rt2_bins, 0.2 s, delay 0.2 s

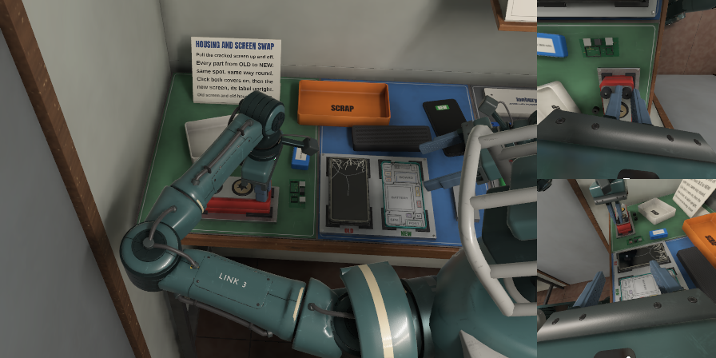R 365 4 147, 20 84 -51, 97 -24 -1, 78. L 422 301 71, 0 0 -100, -89 45 0, 17. Base. Camera -308 417 1010, 62 -11 -77, -17 -98 0

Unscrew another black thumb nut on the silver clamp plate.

0 128 128 128 128 128 128 73 128 128 128 128 128 213 239 128 128 128
